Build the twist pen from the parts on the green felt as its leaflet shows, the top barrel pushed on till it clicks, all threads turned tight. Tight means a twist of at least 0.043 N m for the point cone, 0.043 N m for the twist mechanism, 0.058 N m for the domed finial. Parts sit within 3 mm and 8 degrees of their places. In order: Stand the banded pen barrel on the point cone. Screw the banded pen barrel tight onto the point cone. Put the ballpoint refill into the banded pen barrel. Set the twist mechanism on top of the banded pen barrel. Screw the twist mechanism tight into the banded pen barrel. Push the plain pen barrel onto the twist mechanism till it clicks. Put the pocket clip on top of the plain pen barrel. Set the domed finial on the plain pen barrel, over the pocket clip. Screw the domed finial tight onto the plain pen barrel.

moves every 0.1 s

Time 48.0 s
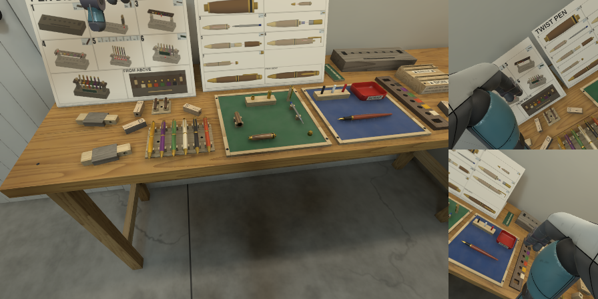C547 R627528340500600501489499599119t521486652i530630654m506630655e671555244 L453525354500600500511500401119t522514652i530370654m506370654e358511280 E494547

hold
B500499500
B500495500
B500489501
B499483502
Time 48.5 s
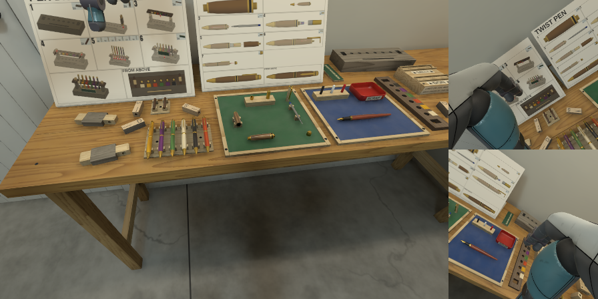C547 R627528340501600501489499599119t521486652i530630654m506630655e671555244 L453525354500600500511500401119t522514652i530370654m506370654e359511280 E494547

B499478502
B499473502
B499469502
B499466503
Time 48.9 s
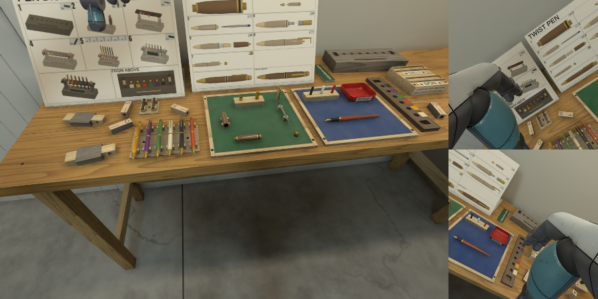C547 R627528340501600501489499599119t521486652i530630654m506630655e671555244 L453525354500600500511500401119t522514652i530370654m506370654e359511280 E494547

B499464503
B499462503
B499460503
B499460503
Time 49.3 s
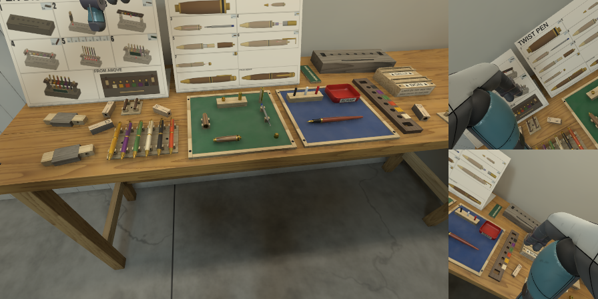C547 R627528340500600501489500599119t521486652i530630654m506630655e671555244 L453525354500600500511500401119t522514652i530370654m506370654e359511280 E494547

B499461503
B499463503
B499465503
B499468503
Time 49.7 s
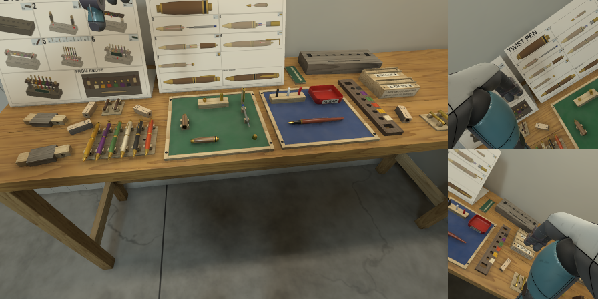C547 R627528340500600501489500599119t521486652i530630654m506630655e672555245 L453525354500600500511500401119t522514652i530370654m506370654e360511280 E494547

B499471502
B499476502
B499481502
B499486501
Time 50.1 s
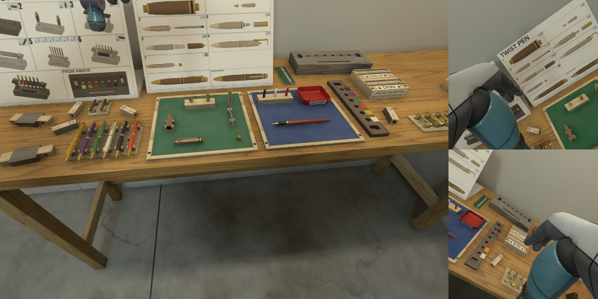C547 R627529340500600501489500599119t521486652i530630654m506630655e670555244 L453525354500600500511500401119t522514652i530370654m506370654e358511280 E494547

B500492501
hold
hold
hold
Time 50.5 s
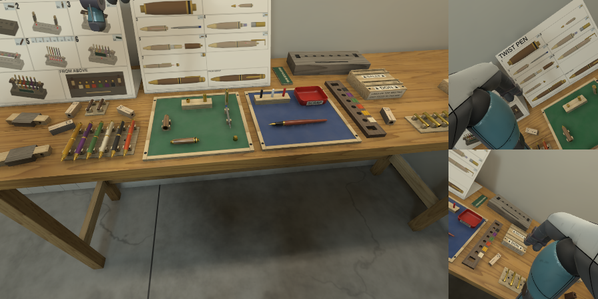C547 R627528340500600501489500599119t521486652i530630654m506630655e671555244 L453525354500600500511500401119t522514652i530370654m506370654e358511280 E494547

hold
hold
hold
hold
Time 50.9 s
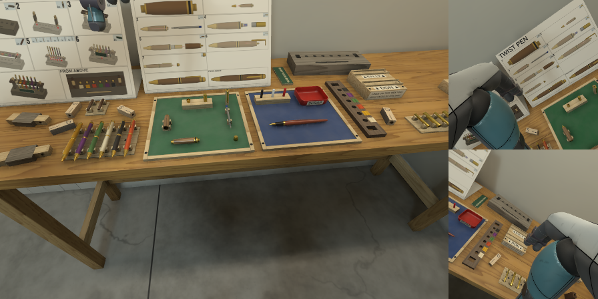C547 R627528340500600501489499599119t521486652i530630654m506630655e671555244 L453525354500600500511500401119t522514652i530370654m506370654e358511280 E494547

hold
E500499
E505487
E515464
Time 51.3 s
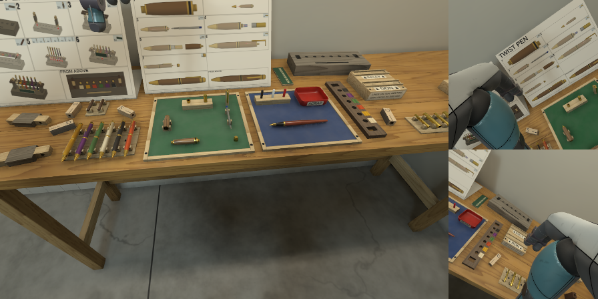C547 R627528339500600501489499599119t521486652i530630654m506630655e671555244 L453525354500600500511500401119t522514652i530370654m506370654e359511280 E494547

E524442
E526438
E519454
hold
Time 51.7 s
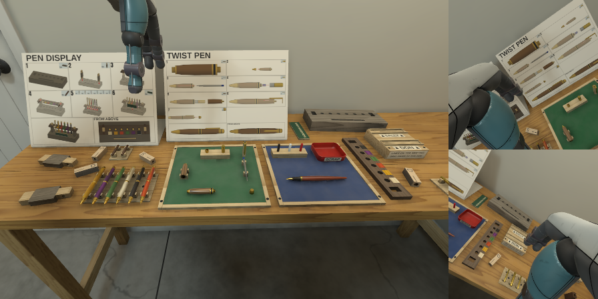C534 R636533325500600501498499600119t521486652i530630654m506630655e671559226 L465529355500600500502500400119t522514652i530370654m506370654e364515291 E499534

hold
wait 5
Ri501500500
Ri502500500m501500500
Ri503500500m502500500
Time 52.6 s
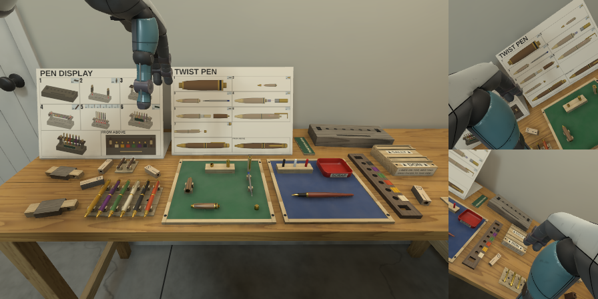C532 R638533323500600501500499600119t521486652i531629654m506630655e671560224 L466530356500600500500500400119t522514652i530370654m506370654e364516293 E500532

Rm503500500
hold
hold
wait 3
Li499500500m500510500
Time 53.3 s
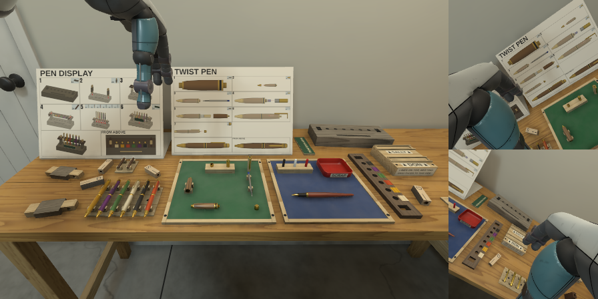C532 R638533323500600501500499600119t521486652i533629654m509630655e671560224 L466530356500600500500500400119t522514652i530370654m506370654e364516293 E500532

Li496500500m500537493
Li493500499m501564468
Li493500499m502559450
Lm503533450
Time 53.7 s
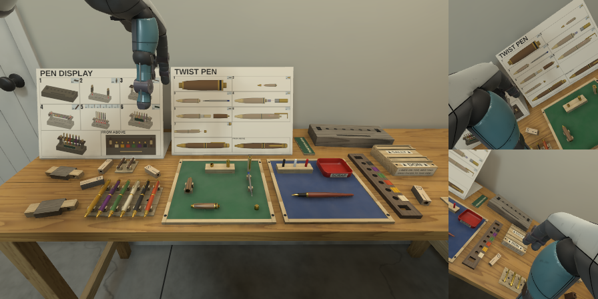C532 R638533323500600501500499600119t521486652i533629654m509630655e671560224 L466530356500600500500500400090t522514652i523371653m507435623e364516293 E500532

hold
hold
Lm500500497
hold
Lm500500499
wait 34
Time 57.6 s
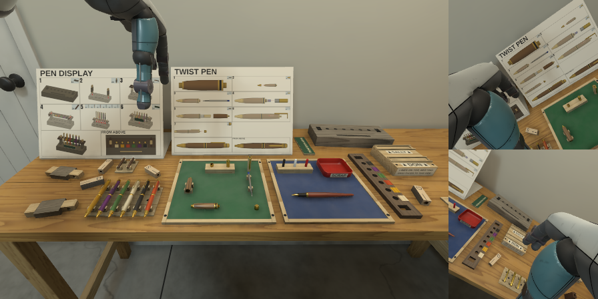C532 R638533323500600501500499600119t521486652i533629654m509630655e671560224 L466530356500600500500500400086t522514652i521371653m508446593e364516293 E500532

R489502505505500500500t500502501i501495501m500497500 L505511498499499502500t500497501i500509502
R477505511511500500500t500506501i501491501m500494500 L510523496499499505500t500494501i500513502
R463509518518500500500t500509501i500489500m500491500 L517538495498499508500t500491501i500514501
R455511522522500500500t500511501i500490500m500490500 L521545494498498509500t500490500i500511500e522504520
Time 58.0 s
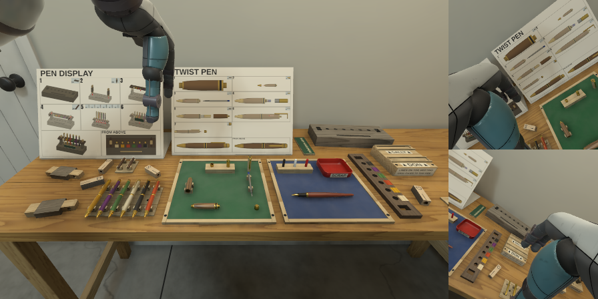C532 R632535326501599510500490600114t521489653i534621655m509626654e669567226 L469536355496600499501499400075t522509653i521382655m508446593e368517296 E500532

R450512524524500500500t500511501i500490500m500489500 L524551492497497510500t500490500i500510500e526504523
R449512524523498500500i500490500m500489500 L524550492498497511500t500490500i500510497e528497522
R449512524518494500500i500490500m500489500 L523551492498498511500t500490500i501511491e530487519
R449511526512489499500t500501498i500490500m500490500e492515515 L523549492498498511500t500490499i502510486e532479517
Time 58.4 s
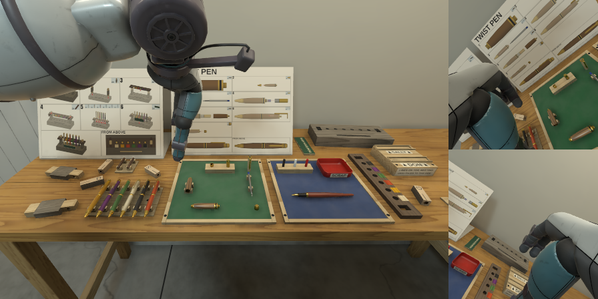C532 R609539338500591542497458591085t522503654i534606655m509610654e664582230 L478558351480598495506496400052t522494653i522399650m508446593e378516304 E500532

R452510526504483497500t500505499i500490500m500490500e499492518 L521546492497498509500t500490495i503509485e533485518
R455509526498480496500t500508500i500489500m500490500e506471518 L520544493498498508500t501489487i502508490e534486518
R461507524495480496500t500510500i500489500m500489500e507464519 L514540495498498506500t502489482i501509496e528491514
R467505521495482496500t500510500i500489500m500489500e503471522 L509534497499499504500t501491486i501509499e520499510
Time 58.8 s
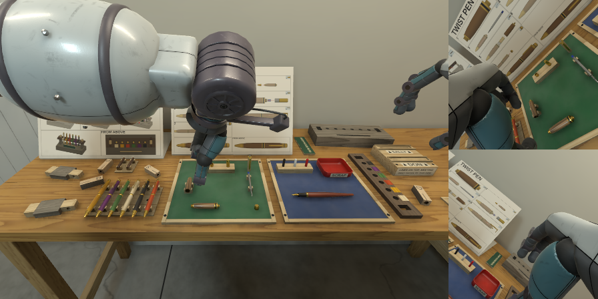C532 R591543348495591541473460587064t522510654i534593655m509597655e666572237 L486576348468594491509494401030t524479641i525411636m508446593e391510311 E500532

R471505518495484497500t500510500i500489500m500489500e494489531 L505531498499499502500t501492493i501505500e511510508
R470506518495484497500t500510500i500495500m500489500e486504540 L503531498500500501500t500491498i501505500e508514508
R464508522493481497500t500511500i500495500m500495500 L502529499t500492499i500504500e505515506
R458508526492478495500t500511500m500495500 L501528500500500500500i500503500
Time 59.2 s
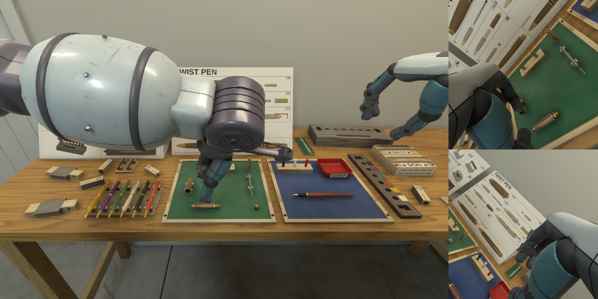C532 R581546354493594534455467583042t522521654i534583655m509584655e661572253 L487587348466593490510493401018t524470634i526418636m508446593e395515315 E500532

R452509529492476494500t500511500i500497500 L500519501t500498500
R449509530492475493500t500503499i500497499m500497499 Lt500499500
R448509530491474493500t501513496i499492498m500492497 Lt500497500
R448509529491474493500t500502500i500501500m500499500 Lt501499499i501503499
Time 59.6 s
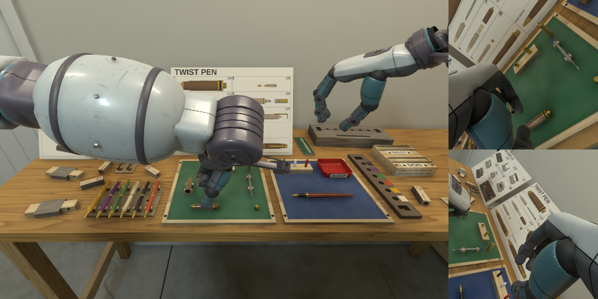C532 R562550364492598519427481566027t522532653i534579654m509580654e644575281 L487594348466593490511493401013t524466633i526420636m508446593e396518315 E500532

R448510530491474494500t500503500i500500501m500500501 Lt501500500i500501500
R448510530491475494500t501512498i499495499m500495499 Lt500500499i500501500
R455509526493478494500t499499500i500502500m500502500 Lt500499500i500499500
R464507519495483495500t499496502 Li500499500
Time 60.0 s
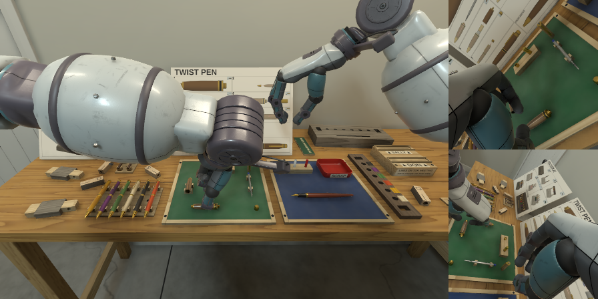C532 R539554377498600503406497534012t522543651i533575654m509576653e622571303 L487594348466593490510493401011t524464633i526421635m508446593e396518315 E500532

R480503511497490497500t499493502i501505501
R492501504
hold
hold
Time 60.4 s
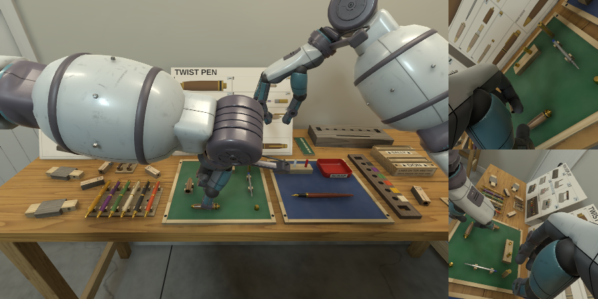C532 R534555380500600500403500525024t521536653i534580655m509580654e615569309 L487593348466594490510493401011t524464633i526420635m508446593e396518315 E500532

hold
R500500500500500500500 L499506501
L499513501
L499520501
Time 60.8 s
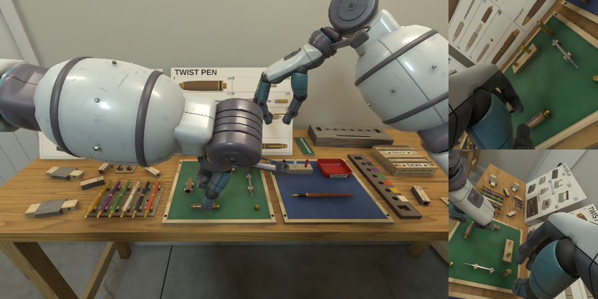C532 R534555379500600500403500525024t521536653i534580655m509580654e615569309 L487596348466594490510493401011t524464633i526420635m508446593e396520316 E500532

L499523502e503511503
L500519502e501506502
L500513501500501500500
R500499500 L500506500
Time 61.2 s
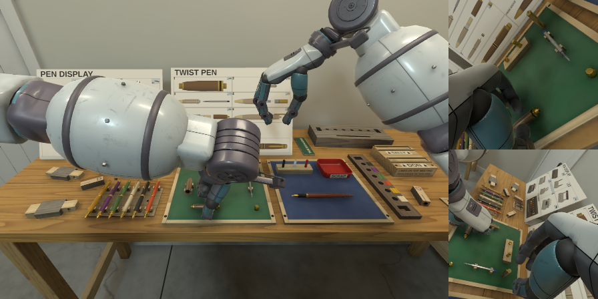C532 R534556380500600500403500525024t521536653i534580655m509580654e615569308 L487603349466593490510493401011t524464633i526420635m508446593e396523317 E500532

L500505499
L500502500
hold
hold
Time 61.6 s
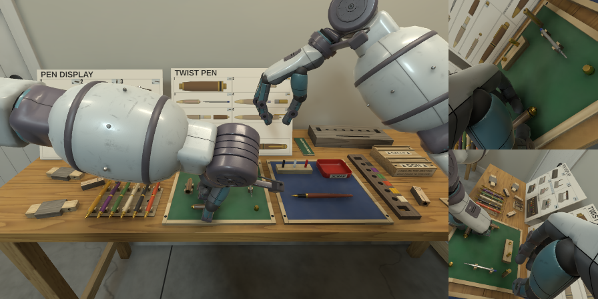C532 R534556380500600500403500525024t521536653i534580655m509580654e615570308 L487605349466593490510493401011t524464633i526421635m508446593e396524317 E500532

hold
Lt500497500i500503500
Lt499495500i500505500
Lt500496500
Lt500497500i501505500
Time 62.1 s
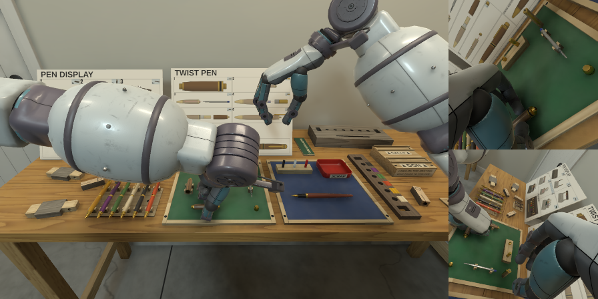C532 R534556380500600500403500525024t521536653i534580655m509580654e615570309 L487605349466593490510493401005t524460633i526425635m508446593e396524317 E500532

Lt500498500i501505500
Lt500497500i501505500
Lt500501500i500501500
Lt500499499i500501499m500500499
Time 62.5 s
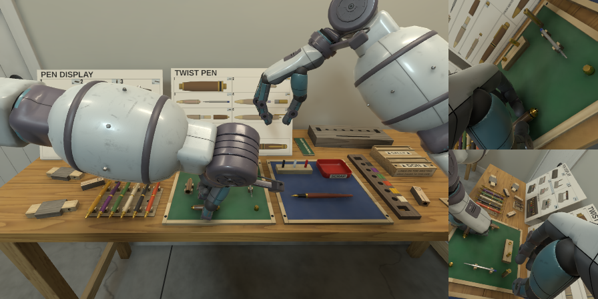C532 R534556380500600500403500525024t521536653i534580655m509580654e615570309 L487605349466593490510493401002t524459633i527428636m508446593e396524317 E500532

Lt500497498i500503497m500500496
Lt501496498i501504498
L500498500t501495498i501505498m500500496
L500495500m500500496
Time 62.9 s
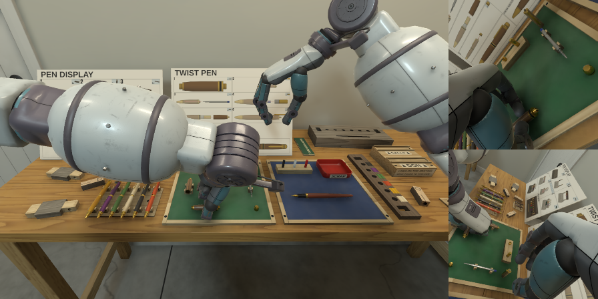C532 R534556380500600500403500525024t521536653i534580655m509580654e615570309 L487605349466593490510493401001t524458633i527429635m508445589e396524317 E500532

L500490500m500500496
L500485500m500500496
L500478501501499499500m500500496
Re500500501 L500472503503498497500e495486495
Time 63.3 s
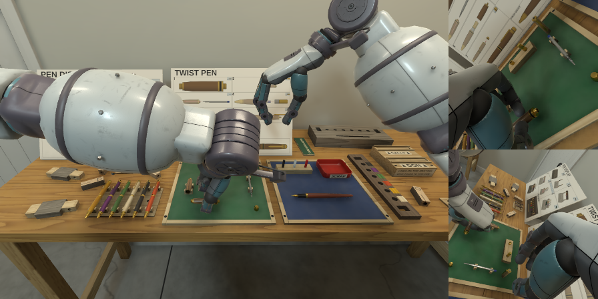C532 R534556380500600500403500525024t521536653i534580655m509580654e615570308 L487598349467594491510494401001t524459633i527429635m508445583e395522316 E500532

L500471508508495492500m500500496e489489492
L500477515515491486500e481497490
L499486520520489480500e476509489
L499492521522488478500m500499499
